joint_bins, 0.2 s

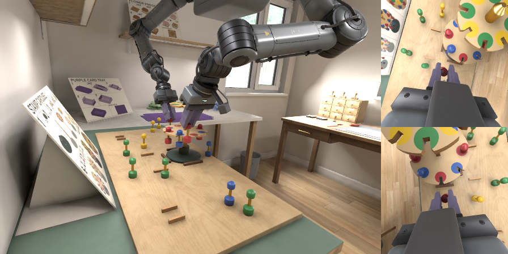R joints 46 42 -114 109 -16 -21 35, 209 -52 147, -3 54 -84, 100 5 0, 19. L joints -18 34 -7 109 -73 -29 6, 262 192 187, 3 -52 -85, -100 -6 0, 19. Torso joints 774. Base. Camera 572 731 335, -50 -83 -25, -87 50 6

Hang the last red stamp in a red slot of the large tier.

124 123 130 130 131 118 134 0 114 128 120 128 146 126 107 0 128 128 128 128
